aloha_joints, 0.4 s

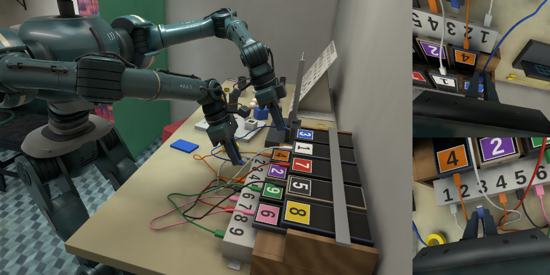R joints 94 -7 -109 76 73 -64 76, 502 134 61, 41 11 -91, 26 -97 0, 15. L joints 107 42 -111 94 78 -69 70, 583 238 149, 42 11 -90, -25 97 0, 11. Torso joints 349. Base. Camera 838 -540 503, -49 75 -45, 84 55 1
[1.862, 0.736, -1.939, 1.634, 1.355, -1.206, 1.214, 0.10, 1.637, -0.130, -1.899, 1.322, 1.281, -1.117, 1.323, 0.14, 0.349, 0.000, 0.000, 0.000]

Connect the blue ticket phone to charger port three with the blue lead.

[1.834, 0.707, -1.942, 1.608, 1.332, -1.184, 1.221, 0.00, 1.612, -0.108, -1.927, 1.330, 1.255, -1.085, 1.327, 0.00, 0.349, 0.000, 0.000, 0.000]
